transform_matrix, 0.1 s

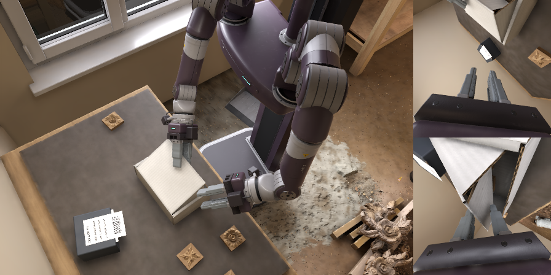R 432 190 135, 38 73 -57, -73 -14 -67, 35. L 440 360 227, 82 -38 -43, 0 75 -66, 26. Base. Camera 627 662 1115, -27 -45 -85, -90 44 4
right matrix: 0.566 -0.729 0.384 0.432 -0.672 -0.139 0.728 0.190 -0.478 -0.670 -0.568 0.135; gripper: 0.035
left matrix: -0.579 0.005 0.815 0.440 -0.534 0.753 -0.384 0.360 -0.615 -0.658 -0.434 0.227; gripper: 0.026
base: 0.000 0.000 0.000

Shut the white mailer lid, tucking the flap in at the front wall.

right matrix: 0.621 -0.643 0.449 0.427 -0.662 -0.124 0.739 0.188 -0.420 -0.756 -0.503 0.120; gripper: 0.034
left matrix: -0.556 -0.140 0.819 0.483 -0.710 0.593 -0.381 0.349 -0.432 -0.793 -0.429 0.221
